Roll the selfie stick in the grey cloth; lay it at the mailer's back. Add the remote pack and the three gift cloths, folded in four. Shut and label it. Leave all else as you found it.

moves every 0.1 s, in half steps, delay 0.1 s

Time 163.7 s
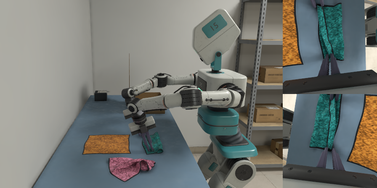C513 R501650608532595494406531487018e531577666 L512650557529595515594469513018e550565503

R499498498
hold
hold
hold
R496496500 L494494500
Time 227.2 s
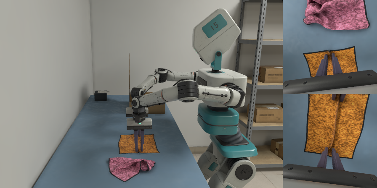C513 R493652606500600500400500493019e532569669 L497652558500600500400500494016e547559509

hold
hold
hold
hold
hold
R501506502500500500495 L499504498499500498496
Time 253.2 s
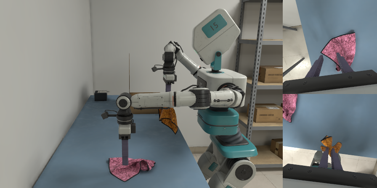C513 R538600605500600500496500600011e551525679 L482635499500600500496500600055e557563495

hold
hold
hold
hold
hold
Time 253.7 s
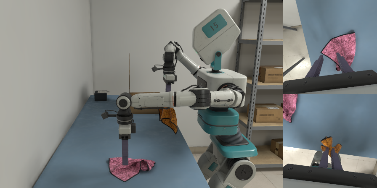C513 R538600605500600500496500600011e551525679 L482635499500600500496500600055e557563495

R478508499
R459518498
R451524499
R451524499
R450524497
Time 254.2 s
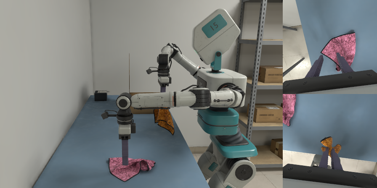C513 R528604604501600500496500600011e547529677 L482635499500600500496500600055e557563495

R452526496e488514485
R454530498
R455532500
R455532500
R454534498
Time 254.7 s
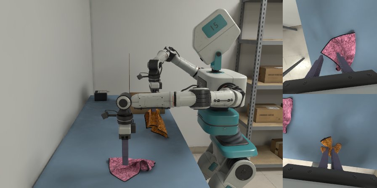C513 R515613604501600500496500600011e543535673 L482635499500600500496500600055e557563495

R456536497
R456538497
R457538499
R459538498
R459538498
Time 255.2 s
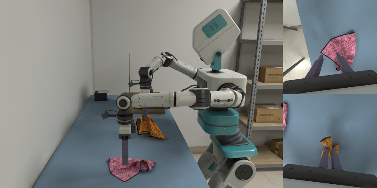C513 R503623603501600500496500600011e538544669 L482635499500600500496500600055e557563495

R459540498
R459542498
R459542498
R461542497
R463542499
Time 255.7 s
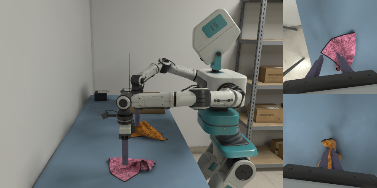C513 R492635603501600500496500600011e535554663 L482635499500600500496500600055e557563495

R465538498
R468536499
R470534498
R471532498
R476530498
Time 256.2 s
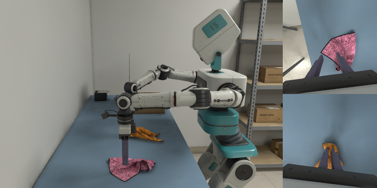C513 R483645602501600500496500600011e533564656 L482635499500600500496500600055e557563495

R477528500
R480520499
R489514498
R496508500
hold
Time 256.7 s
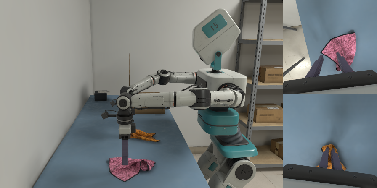C513 R479650602500600500496500600011e534569652 L482635499500600500496500600055e557563495

hold
hold
R498500501500500500510
R498500501500500500509
hold
hold
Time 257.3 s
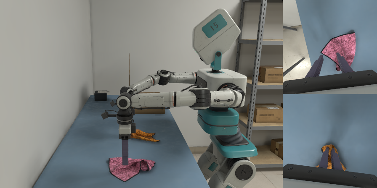C513 R479650602500600500496500600011e534569652 L482635499500600500496500600055e557563495

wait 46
R500500500500500500514
hold
R500496500500500500516
R500488500
R500480500
R500486500
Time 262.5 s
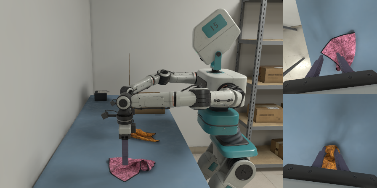C513 R479648602500600500496500600036e534568652 L482635499500600500496500600055e557563495

hold
hold
R502500499
hold
hold
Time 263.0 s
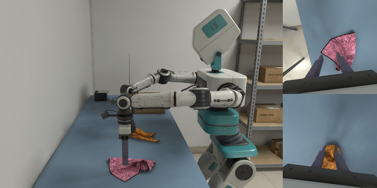C513 R479647602500600500496500600036e534567652 L482635499500600500496500600055e557563495

hold
hold
hold
R500488500500496500500 L509492514500494500500
R503474501500492500503 L519482529500488500500
R510460503500488500500 L529474545500480500500e523472487
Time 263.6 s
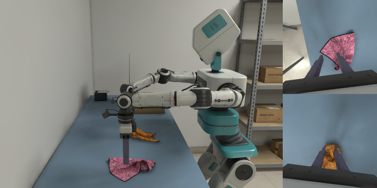C513 R479644602500600500493500600036e534566653 L484633502500600500491500600055e559562494

R515454505500486500504 L538470556500472500500e524474485
R520456508500484500500 L542474561500470500500e524480485
R524460508500482500507 L542480563500470500500
R531466514500478500500 L545486564502470499500
R537468520500474500503 L549490563502468499500
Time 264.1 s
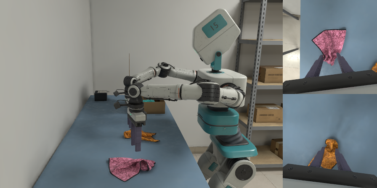C513 R485633605499600500476500597043e534556661 L496627519499600500464500593055e565556490

R548472525499472498500 L549492563501468497500
R553474529499472498503 L549492565501468497500
R555480533500472500500e514462555 L548494566502468499500
R555486533502472499500e514470550 L548496566500468500500
R554492531501472497500e511484547 L544498567499468498500
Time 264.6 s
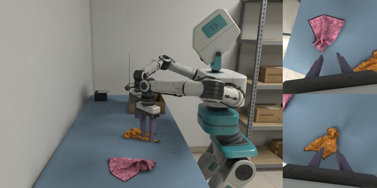C513 R500626613499600500451500587049e537546677 L510625537499600499437500578055e568553489

R553498527499472498504 L541500570502470499500
R551500528499472498500 L539502571502472499500
R552498526501472497500 L536502570502472499500e482478526
R552500526502472499500 L535504572502470499500
R550502526500474500503 L534504570501472497500
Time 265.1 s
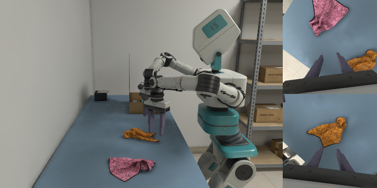C513 R514626620499600500429500570053e541544689 L520625557500600500418500557055e563548496

R540500522499480498500 L526504559500478500500
R529500515501486497500 L518504542500484500500
R515500507502492499500 L508502521502492499500
R505500502 L502500506
hold
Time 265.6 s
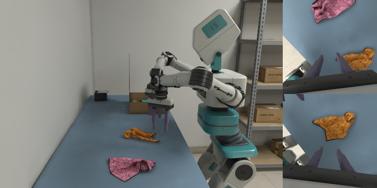C513 R521626624499600500421500561056e543543694 L525626567500600500411500546055e559545501

R500500500499500498500
hold
hold
R492510495500496500500
R483520489500490500500
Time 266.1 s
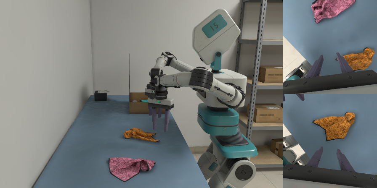C513 R520627624500600500420500560056e542544694 L525626567500600500412500547055e559545501

R477532483500486500500
R472540481500482500497
R473544480500480500500
R474546482501482502500e484522474
R479550484501484502500e487520477
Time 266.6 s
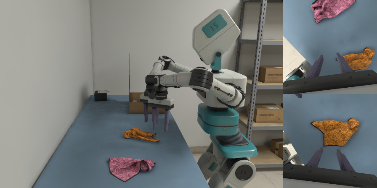C513 R513638619501600500411500546056e537551687 L525626567500600500412500547055e559545501

R482548485498486501500
R488540492498490501500
R492528495499494503500
R495514498
R497506499500500500500
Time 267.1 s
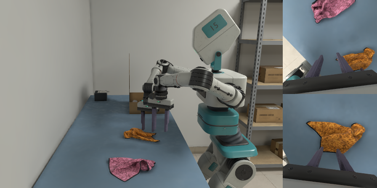C513 R510647616500600500408500539053e535556684 L525626567500600500412500547055e559545501

hold
hold
R502510499
R500522500
R500522500
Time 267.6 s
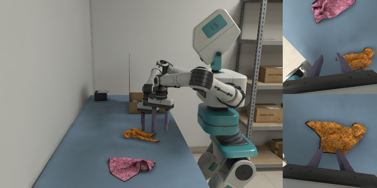C513 R510650616500600500408500539053e535558683 L525626567500600500412500547055e559545501

R500516500
R500512500
R500508500
hold
hold
hold
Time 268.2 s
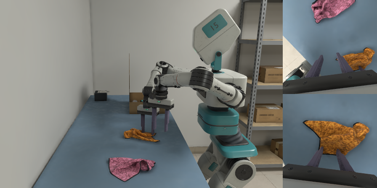C513 R510652616500600500408500539053e534559683 L525626567500600500412500547055e559545501

R500506500500500500492
hold
hold
hold
R501506502499500498492
hold
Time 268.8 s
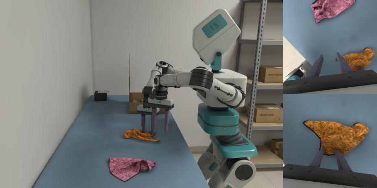C513 R510652616500600500408500539038e534559683 L525626567500600500412500547055e559545501

hold
hold
R503506501502500499493
hold
hold
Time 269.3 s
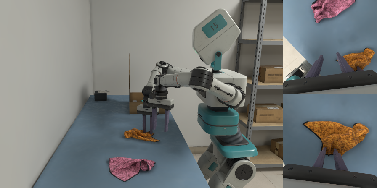C513 R510652616500600500408500539030e534559683 L525626566500600500412500547055e559545501

hold
R502506499499500498493
hold
hold
hold
R501506502500498500492
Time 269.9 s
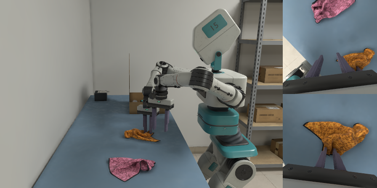C513 R510652616500600500408500539024e534559683 L525626567500600500412500547055e559545501

hold
R503506501499500498503
hold
R501506502502500499494
hold
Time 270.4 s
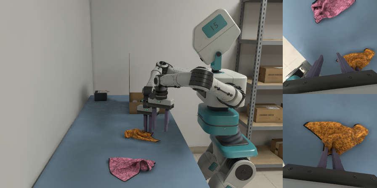C513 R510652616500600500408500538019e534559683 L525626567500600500412500547055e559545501

hold
hold
hold
hold
R502506499499500498496
hold
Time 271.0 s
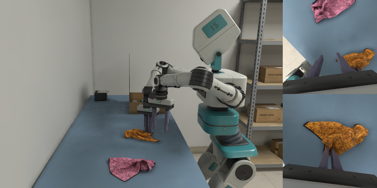C513 R510652616500600500408500538004e534559683 L525626567500600500412500547055e559545501

R501506502500500500497
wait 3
R500504500
hold
R500500500
R501496502
R500496500
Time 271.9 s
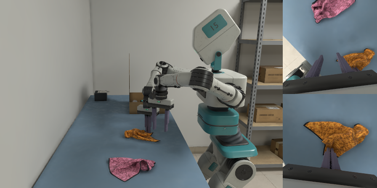C513 R510652616500600500408500538002e534559683 L525626567500600500412500547055e559545501

hold
R500498500
hold
hold
R500492506500498500500 L499498498500506500500
R502480512 L500494496500516500500
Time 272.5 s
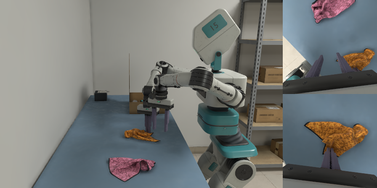C513 R510651616500600500408500538002e535558684 L525626566500600500412500547055e559545501

R503468520500496500500 L500492496500526500500
R506458528500494500500 L500490496500532500500
R507454531500492500500 L499490498500534500500
R505454532502492499500 L499490498500534500500
R505454532501492497500 L501492497500534500500
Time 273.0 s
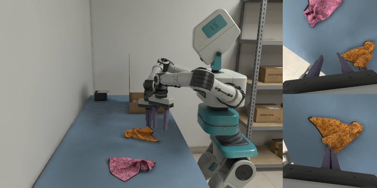C513 R512640623499600499406500533002e538552692 L525623566500600500428500570055e560546499

R506454534499492498500 L500492500500536500500
R508452538500490500500 L499492503500536500500
R509450541502490499500 L499494503500534500500e500496504
R507448542502488499500e526476535 L499494503500534500500
R507448542500488500500e528478535 L498494505500534500500
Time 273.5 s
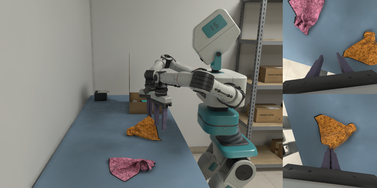C513 R514627634500600500403500524002e545547703 L524621566500600500456500590055e560546500

R509450541500488500500e528484535 L498496507500534500500
R509454541501488497500e527488533 L497494510500534500500
R506456540501490497500 L497494510500534500500
R507458536502490499500 L497496510500534500500
R505458532500490500500 L498496511500536500500
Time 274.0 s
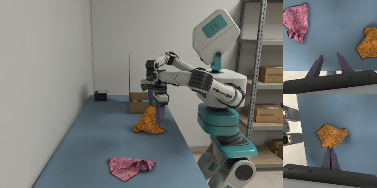C513 R516613645500600499401500514002e552543712 L524620568500600500488500599055e558547501

R505460530500490500500 L499494515500536500500
R505466530500492500500 L498496518500534500500
R507476531502492499500 L497496520500534500500
R506490534502492499500 L496500523500534500500
R504504535500492500500 L496502525500534500500
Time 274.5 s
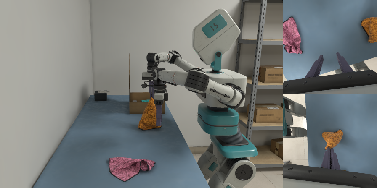C513 R517604654500600500400500505002e558543718 L523618573500600500522500598055e554548505

R506516538500492500500 L498502529500534500500
R506524540502492499500 L498502530501534502500
R506530538502494499500 L497504533501534502500
R504534539500494500500e521518528 L497506533500534500500
R506536538500494500500 L498506535500534500500
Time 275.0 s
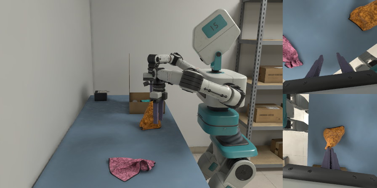C513 R519610664500600500400500498002e563549726 L522619581500600500553500585055e549549512

R505536537 L496506536500536500500
R504540535 L495506538500536500500
R504544535 L495508538500534500500e485500533
R506548534 L497510539500534500500
R505548532 L497510539502534499500
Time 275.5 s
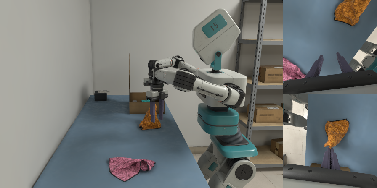C513 R520622675500600500400500496002e569556733 L521621591500600499578500562055e544550522

R505548530 L497512539502534499500
R505550526 L495512538501534502500
R504550522 L496514536501534502500
R503548520e512514510 L498514535500534500500
R502548518e512512510 L499516532500536500500
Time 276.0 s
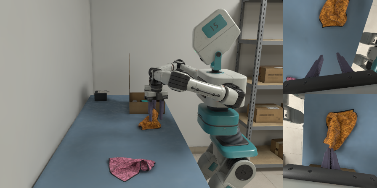C513 R522636682500600500400500496002e573562737 L521625602500600500594500533055e540553531

R504546516e507516506 L499516532500534500500
R504540511e504516505 L499514526502526499500
R500528506e504510505 L500510517502518499500
R501514502e500502500 L500506506500510500500
hold
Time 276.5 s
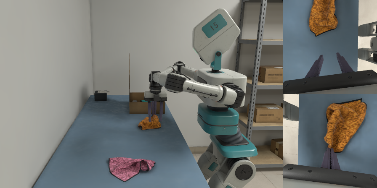C513 R522646685500600500400500496002e574565738 L521628609501600500600499508055e538555536

L500500500
hold
R500498500 L500500500503500501500
R499488492 L498498494505500502500
R498474484 L500494487509500501500
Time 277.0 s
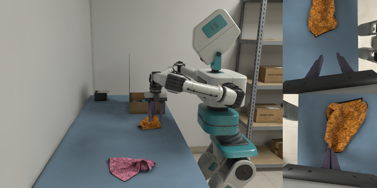C513 R522645685500600500400500496002e574565738 L520628608499600502600500507055e538556534

R497460474 L500492483515500501500
R495450468 L499490481520500501500
R494446466 L499490479522500501500
R495444468 L498492482522500501500
R495444468 L497492486522500501500
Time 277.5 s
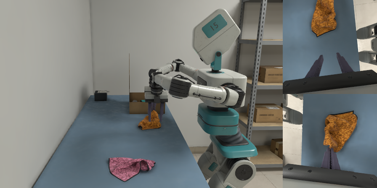C513 R521631676500600500400500496002e569559734 L520626603498598520600500508055e542559518

R495444468e484468480 L498492488522500501500
R493442470e486466480 L497494492522500501500
R492442473e486470480 L497492497520500503500
R493442475e486472480 L496494501520498503500
R493442475e488472479 L494494502522496501500
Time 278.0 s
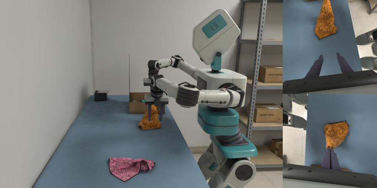C513 R519615668500600500400500496002e564551728 L519624602496592539600501508055e549565505

R491442476 L494494502522498501500
R492440477 L496494501520498503500
R492438479 L497494503520496503500
R491440480 L495494504522496502500
R490440478 L495496504522498501500
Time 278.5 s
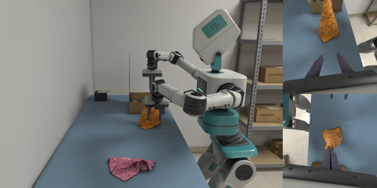C513 R517598662500600500400500496002e561543721 L518622602493582557599501511055e555572496

R490440478 L495496504522498502500
R491440480e493468470 L494494507525496504500
R491438480e495466470 L495494510529496504500
R489438481e494470466 L495492515534496505500
R486438480e493472464 L494492517534496505500
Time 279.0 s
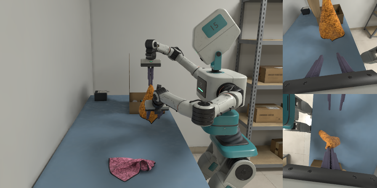C513 R514581656500600500400500496002e559535713 L516620605488564576599500515055e563580489

R487444483e500468466 L494492519534496505500
R491452488e510464471 L495490521534496507500
R494464496e511472479 L496492523534496507500
R496472500e509480484 L494492525534496507500
R496480500e508484488 L494496530534496507500
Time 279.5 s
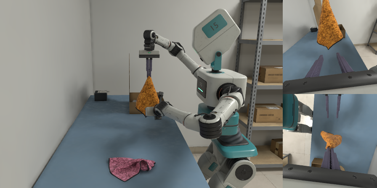C513 R512569654500600500400500496002e560527705 L515618611483536592598500519055e569593487

R496482500e507486491 L494496530534496507500
R498488501e504492494 L496496525527496505500
R500496500e503496497 L498498518518498504500
L497500510510498503500
hold
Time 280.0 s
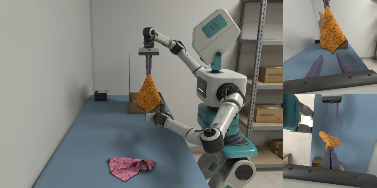C513 R511566654500600500400500496002e561525703 L514618617479514597598500521055e572607491

hold
hold
hold
hold
hold
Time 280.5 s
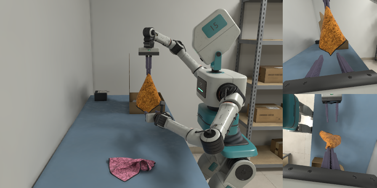C513 R511566654500600500400500496002e561525703 L514617617479514597598500522055e572607491

hold
hold
hold
hold
hold
